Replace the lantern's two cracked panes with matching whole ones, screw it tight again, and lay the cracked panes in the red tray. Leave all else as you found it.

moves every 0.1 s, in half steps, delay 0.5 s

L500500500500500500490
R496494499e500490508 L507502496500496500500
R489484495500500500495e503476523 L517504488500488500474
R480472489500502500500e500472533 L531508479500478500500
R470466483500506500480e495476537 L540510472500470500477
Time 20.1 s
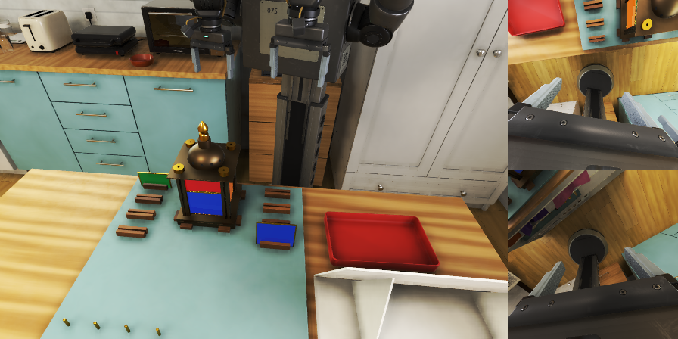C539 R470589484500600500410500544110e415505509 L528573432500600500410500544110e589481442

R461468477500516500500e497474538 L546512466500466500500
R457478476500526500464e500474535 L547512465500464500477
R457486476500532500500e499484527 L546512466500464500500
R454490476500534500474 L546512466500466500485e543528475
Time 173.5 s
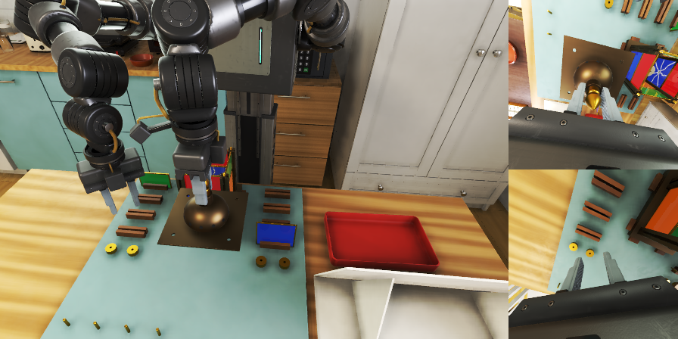C539 R431620371500600499589500545037e397532419 L479602354500600500510500600029e522519401

R499498530501538499500 L497558503e501556487
R499498530500538500500e483494509 L500536503e503536491
R498498531500538500504e489488509 L501526501500500500517e498518496
R501498531500538500500e486490509 L501512501
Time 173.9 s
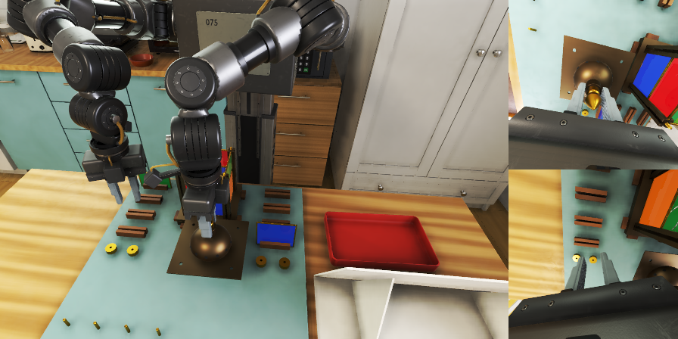C539 R431620377500600499598500519027e393531421 L479624354500600500509500600029e523533395

R501500531500538500500
R499500530500538500496
R498500528501538499500 L500502500
R499500530501538499500e490494507
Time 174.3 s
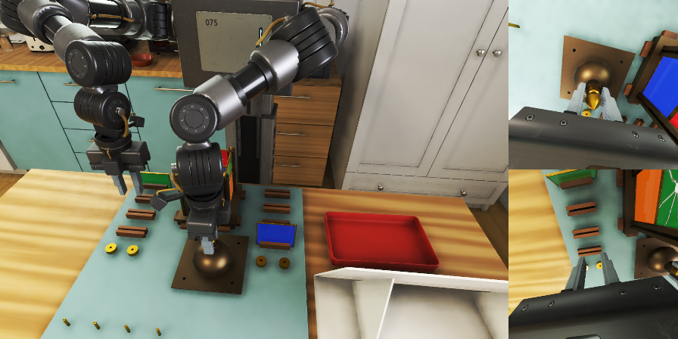C539 R431620383500600499600500491027e389530423 L479634354500600500509500600029e523541394

R499500530501538501506e495482509
R501498531501538501500e492486509
R499498530500538500500e487498507
R499500530500538500500e485502508
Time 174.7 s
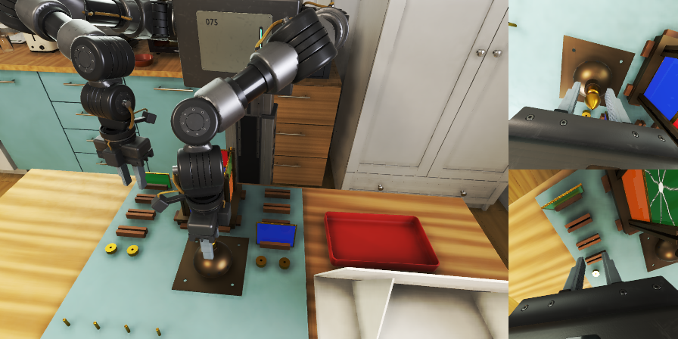C539 R431620389500600499593500464030e385530425 L479635354500600500509500600046e523541394

R498502528500538500500
R499500530501538499503
R499500530501538499500
R499500530500538500500
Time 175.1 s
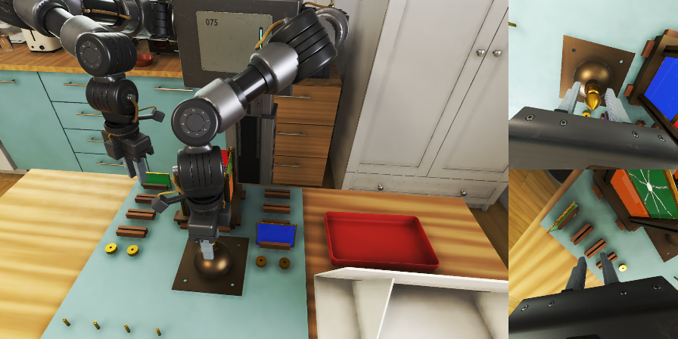C539 R431620395500600500580500440026e383528427 L479635355500600500509500600046e523542394

R499500530500538500495e496488507
R499500530500538500500
R501500528500538500494
R499502527501538501500
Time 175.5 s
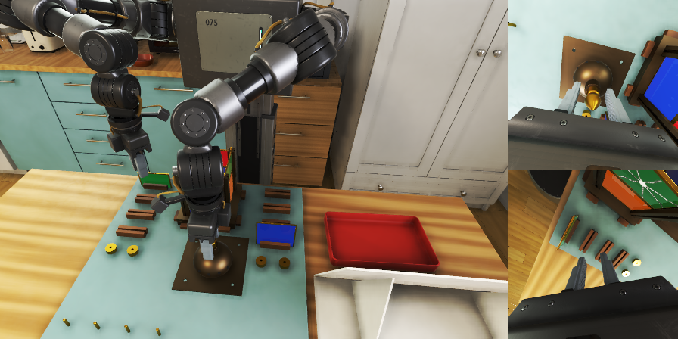C539 R430620402500600500560500420029e380529428 L479635354500600500509500600046e523542394

R498502526501538501500
R499506524501538499500
R501508523501538499500
R501510520500538500500
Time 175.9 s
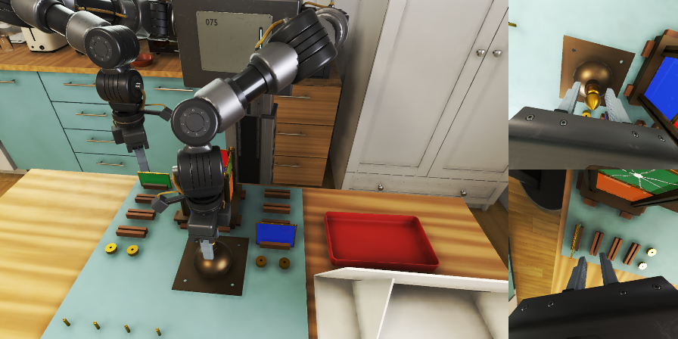C539 R430620408500600499536499407023e378528430 L479635354500600500509500600046e523542394

R501514517500534500503
R501528520500522500500
R499544524500510500500
R501544517500504500496e504528490
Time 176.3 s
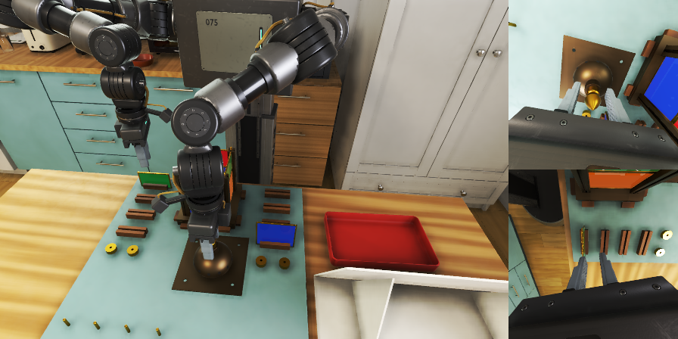C539 R430622413500600500508500400023e377529430 L479635354500600500509500600046e523542394

R499532507
R500520500
R501512501
hold
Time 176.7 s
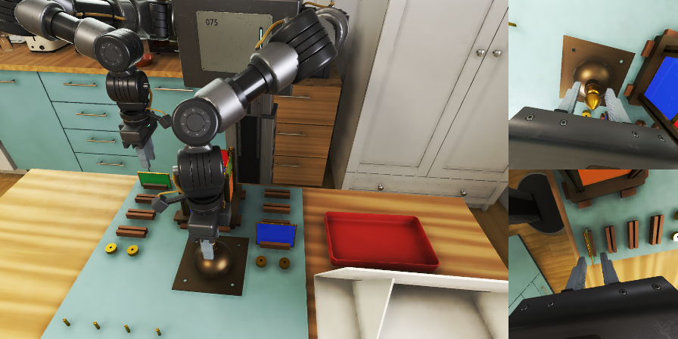C539 R430627417500600500491500400026e376534429 L479635354500600500509500600046e523542394

hold
R500500500
hold
hold
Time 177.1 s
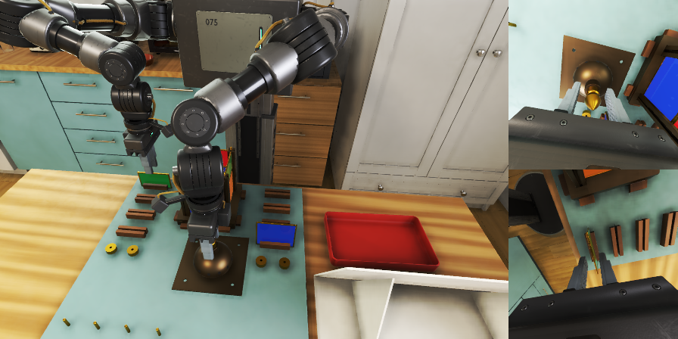C539 R430633418500600500490500400022e376537428 L479635354500600500509500600046e523541394

R500508500
R500516500
R500522500
R500526500
R501524501
R501520501
R500512500
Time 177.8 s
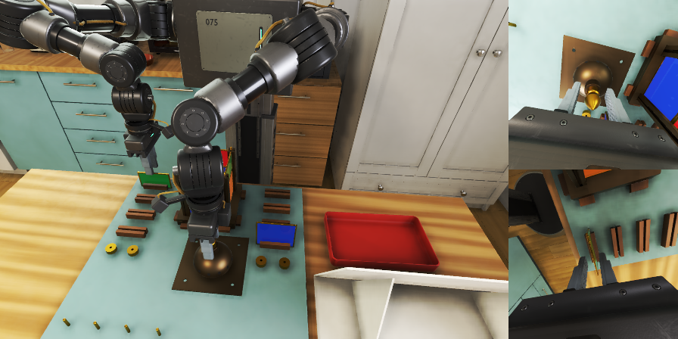C539 R430634418500600500490500400022e376539428 L479635354500600500509500600046e523541394

hold
hold
R501498501500498500478
hold
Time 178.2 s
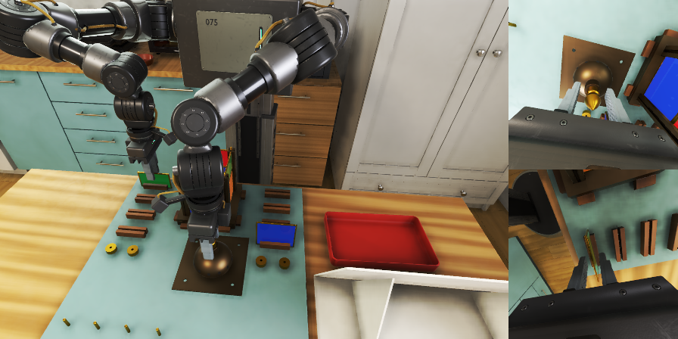C539 R430639418500600500490500400022e377543427 L479635354500600500509500600046e523541394

hold
R500500500
hold
hold
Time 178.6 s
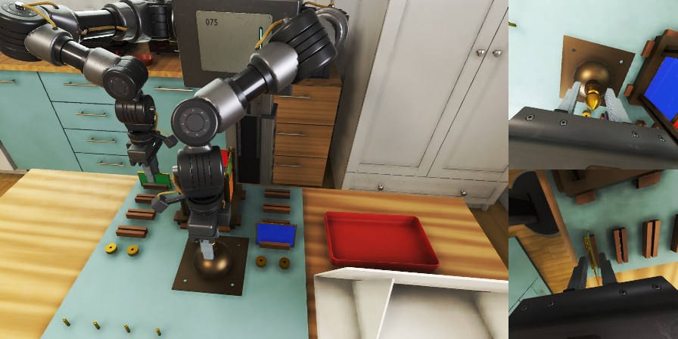C539 R430640418500600500491500400015e377543427 L479635354500600500509500600046e523541394

R500482500 L500484500
R500462500 L500464500
R500434500 L500440500
R500412500e498430520 L504424501
R501396501e498414528 L524416501
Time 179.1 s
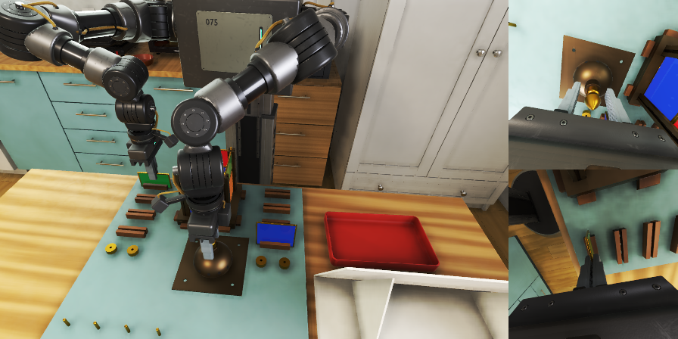C539 R430640418500600500491500400002e377543427 L479635354500600500509500600046e523541394

R503390497e501408534 L547416497
R507390493e510400539 L561424500
R507396487e512408539 L559432501500502500503
R500416486500498500500e507434534 L540448513500510500500
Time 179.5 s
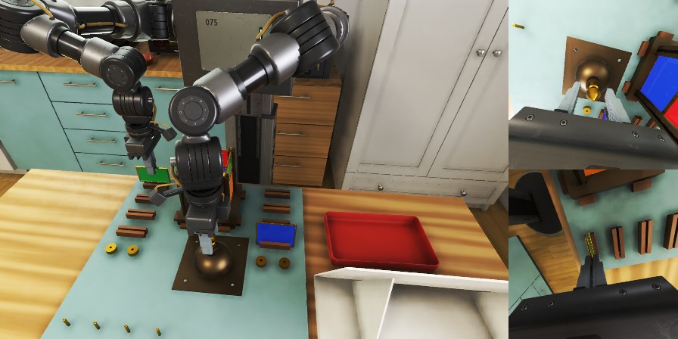C539 R430630418500600500491500400002e376534429 L479626354500600500510500600046e524534395

R490440485500494500500 L516464521500520500497
R486466489500482500500 L497478527501528499500
R487484493500468500500 L487486529501534499492
R490494496500462500500 L480490530500538500500
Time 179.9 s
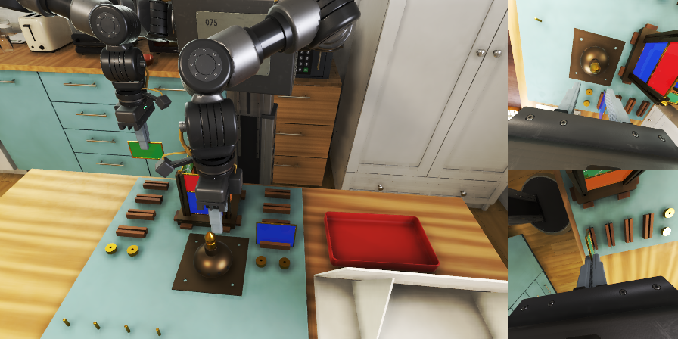C539 R431607417500600500491500400002e377514437 L488609354500600500510500600046e535522396

R493494496500460500500 L477494536500540500497
R493494496500462500500 L474494539500538500500
R490494496500462500500 L470494541500538500500
R487496496500462500500 L469496539500536500500
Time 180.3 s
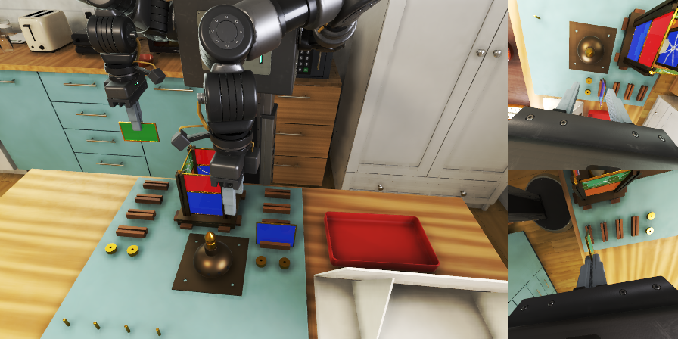C539 R429596414500600500504500400002e376508441 L491602359500600500528500596041e539516397

R487496496500462500500e497492509 L469498539503536500496e481484515
R487498496499462501500 L469496539503538500500
R489496498499462501500 L470496541500538500500
R487498499500462500500 L470496541500538500500
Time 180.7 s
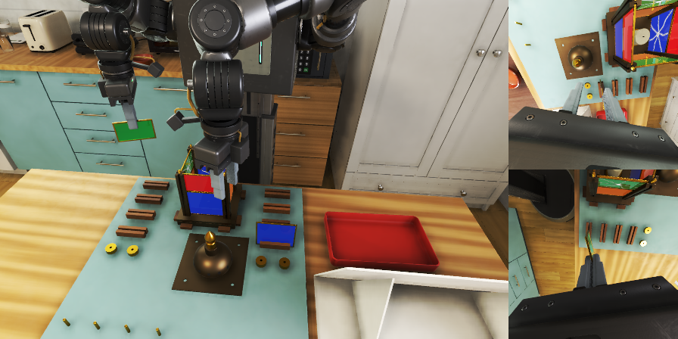C539 R428595413500600500528500404002e375508442 L486601366500600499551501586038e537512399

R486498498500462500500 L471496539500538500496
R484500496500462500500 L469496539500538500500
R486498495500460500500 L469496539500538500500
R486498495500460500500 L470496541500538500500
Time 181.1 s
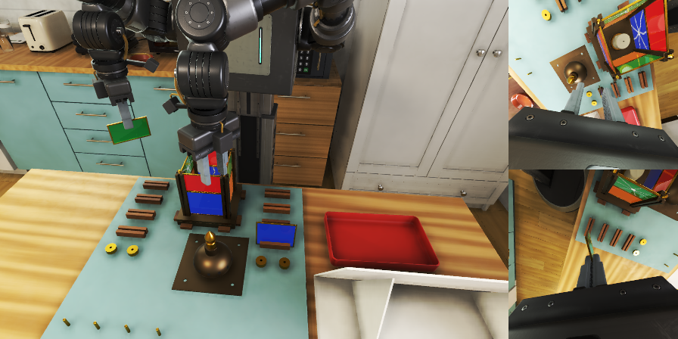C539 R425594412500600500554500416002e374507444 L479600374500600500573500569034e533509402

R484498496500462500500 L470496541501538501496
R486498498500462500500e495494509 L470496541501538501500
R486498498500462500500e497492509 L470496541500538500500
R486498495500462500500 L471496539500538500500
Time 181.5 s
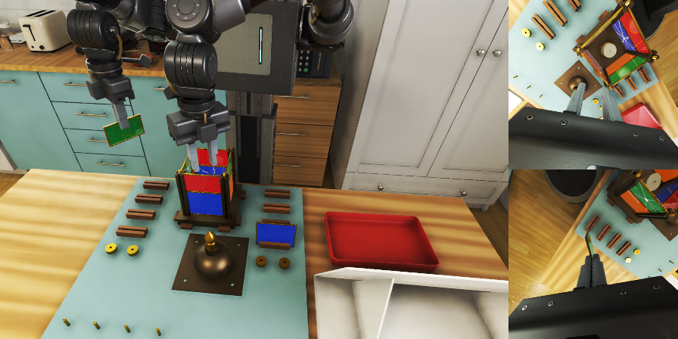C539 R421594411500600500578500437002e372508445 L472599384500600500590500543030e528507405

R487498496500462500500 L470500538500536500496
R487498496499462501500 L474508533500532500500
R487500496499466501500 L480520527500526500500e479502511
R491500497500480500500 L488526516501516501500
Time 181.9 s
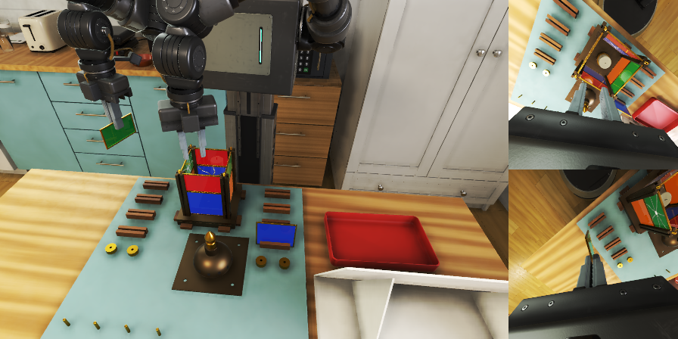C539 R418594411500600500592500461002e371507447 L466599392500600500599500517026e523504408

L496526507
L499518501
L501512501
hold
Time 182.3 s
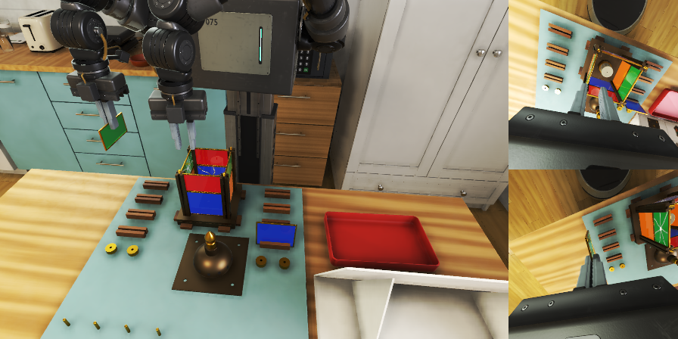C539 R416593410500600500599500485002e370507448 L461600398500600500600500495022e518504411

hold
hold
hold
hold
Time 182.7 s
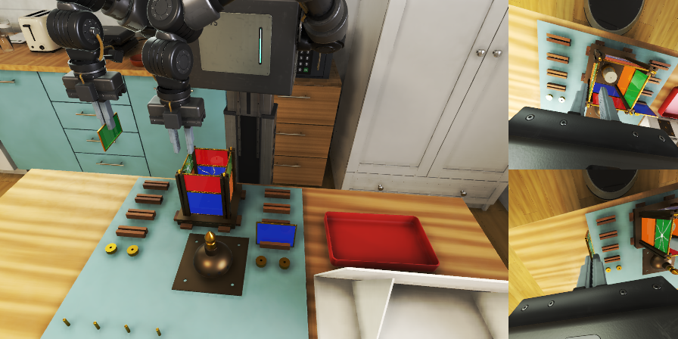C539 R415594410500600500600500490002e369507448 L460604400500600500600500491022e517506410

L500510500
L500522500
L500532500
L500534500
L500532500
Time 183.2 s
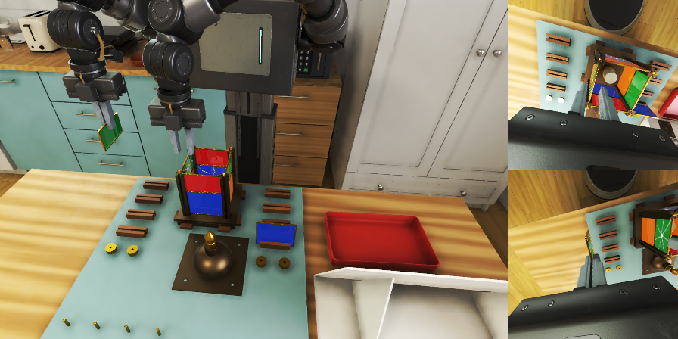C539 R415594410500600500599500490002e369507448 L460605400500600500600500491022e517506410

L500526500
L500514500
hold
hold
